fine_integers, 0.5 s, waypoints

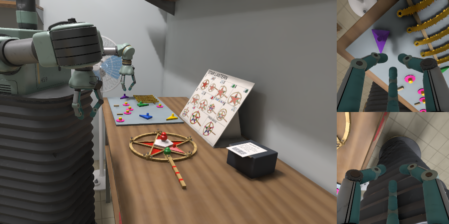R 267 -60 148, 0 0 -100, -89 -46 0, 31, tips 0 -24 147, 20 12 146, -21 12 146. L 134 711 84, 0 -1 -100, 92 38 0, 24, tips 0 20 147, 17 -10 147, -18 -10 147. Base. Camera 698 -838 418, -17 94 -28, 98 19 6
26667,-6050,14820,26850,-16264,22,3140,0,-2382,14668,2046,1178,14650,-2054,1176,14616,13411,71143,8446,17430,26065,-118,2415,0,1996,14679,1730,-999,14677,-1777,-978,14655,0,0,0

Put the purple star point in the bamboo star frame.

26717,-6137,14859,26764,-16357,63,3076,0,-2386,14668,2000,1212,14639,-2009,1188,14618,10748,75302,6246,18462,25434,-44,2363,0,1994,14683,1693,-971,14619,-1749,-968,14636,11,-17,2
